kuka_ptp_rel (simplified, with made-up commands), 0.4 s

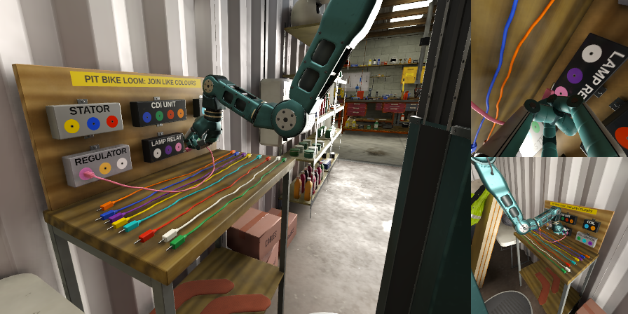R joints 21 19 97 1 -107 -6, 570 -177 80, 72 -20 -66, 64 -17 75, 24, tips 0 29 104, -13 -7 131, -15 9 153. Torso joints 729. Base. Camera 203 560 267, 25 -93 -27, -97 -25 -2

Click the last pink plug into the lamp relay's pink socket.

PTP_REL {A1 -0.46, A2 -0.35, A3 -0.48, A4 0.29, A5 0.56, A6 4.60}
GRIP(9.0)
